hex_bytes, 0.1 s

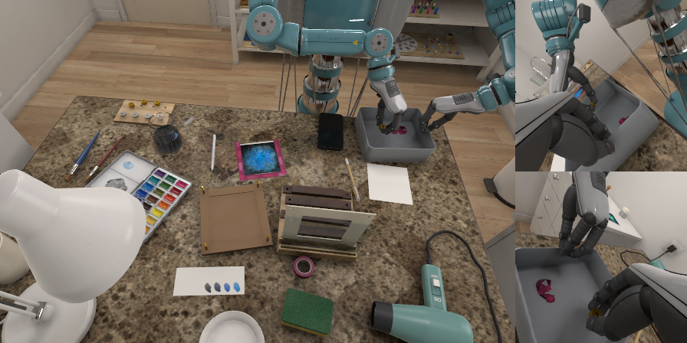R 353 609 624, 0 100 0, 43 0 -90, 8, tips 15 34 124, 24 56 126, 7 59 126. L 475 612 617, -18 98 3, 98 18 -11, 0, tips 16 -39 124, 21 -52 126, 5 -51 125. Base. Camera 672, 0 80 60, 100 0 0

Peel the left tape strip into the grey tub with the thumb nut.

70E7F97627FC7F374AFFF800800800800800800800800800800800800800800800FFF800800800800800800800800800800800800
